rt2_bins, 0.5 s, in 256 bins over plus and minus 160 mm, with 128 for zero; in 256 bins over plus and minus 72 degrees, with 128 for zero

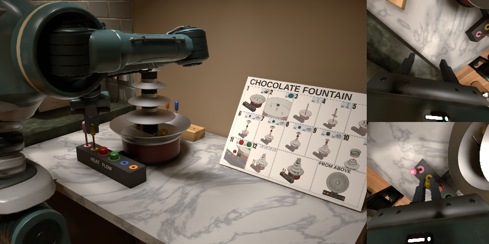R 274 42 120, 17 24 -96, 82 -57 1, 14. L 409 280 212, 4 -8 -100, -87 -50 1, 64. Base. Camera -318 -813 487, 73 60 -32, 64 -77 1

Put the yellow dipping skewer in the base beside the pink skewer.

0 128 128 127 127 129 128 163 144 112 125 127 127 136 176 128 128 128
